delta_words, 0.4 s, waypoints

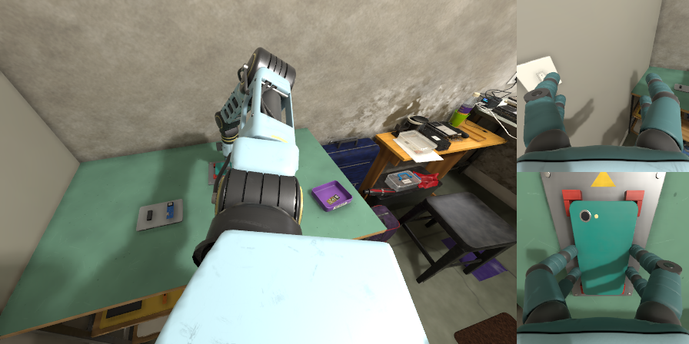R -107 582 614, -1 100 -1, 17 -1 -99, 66, tips 19 -40 130, 19 42 131, -19 42 131, -19 -41 131. L -358 175 -421, -79 7 60, 61 12 78, 112, tips 19 66 131, 19 -66 131, -19 -66 131, -19 66 131. Base. Head -85 45. Camera 615, 0 71 71, 100 0 0

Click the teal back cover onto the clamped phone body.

R right 1 down 12 tipaway 1 close 15t500523497i500464492m500464492r500534493 L down 1 near 3 tipaway 0 B500500500
